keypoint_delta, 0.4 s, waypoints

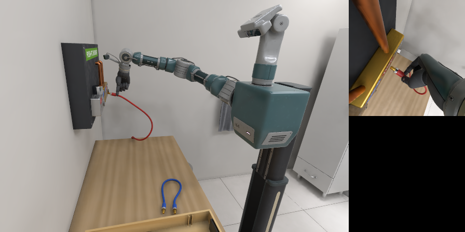R -314 268 1054, -10 89 -45, -23 42 88, 0, tips 16 36 125, 16 56 125, 7 45 63, -10 43 56, -22 42 51. Base. Camera 635, 2 34 94, 100 -6 0

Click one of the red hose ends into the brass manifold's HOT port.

R493499498t503530486i506472486m500500500r500499500l500500500 B500500500
